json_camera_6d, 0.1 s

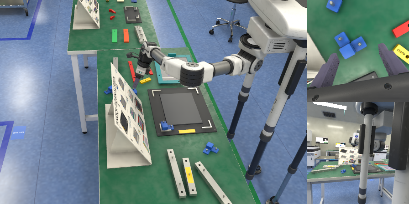R -94 -113 1706, -33 69 64, 13 -64 76, 72. Base. Camera 1905, 5 -76 -65
{"arm": {"position": [-0.094, -0.113, 1.706], "rotation": [-0.934, -0.334, -0.126, 0.126, -0.639, 0.759], "gripper": 0.072}, "base": [0.000, 0.000, 0.000]}

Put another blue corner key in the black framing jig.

{"arm": {"position": [-0.125, -0.112, 1.706], "rotation": [-0.926, -0.376, 0.016, 0.263, -0.615, 0.743], "gripper": 0.072}, "base": [0.000, 0.000, 0.000]}
